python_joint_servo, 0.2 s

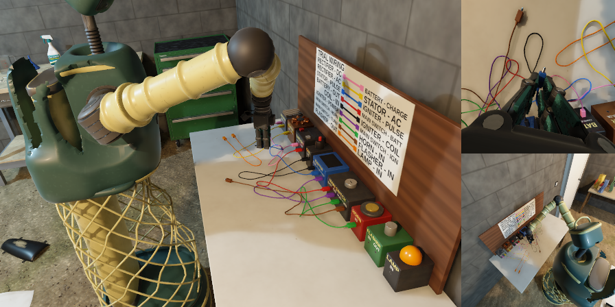R joints 118 26 52 119 -78 -57 -71, 609 -32 150, 0 0 -100, 48 88 0, 11. Torso joints 703. Base. Camera 355 -1246 850, 8 86 -51, 99 -14 -9
arm.servo_j([2.057, 0.460, 0.900, 2.072, -1.353, -1.002, -1.247])
arm.gripper.move(0.011)
torso.move(0.703)
base.move(0.000, 0.000, 0.000)

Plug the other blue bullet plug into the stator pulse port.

arm.servo_j([2.066, 0.402, 0.901, 2.027, -1.307, -0.982, -0.928])
arm.gripper.move(0.000)
base.move(0.000, 0.000, -0.001)
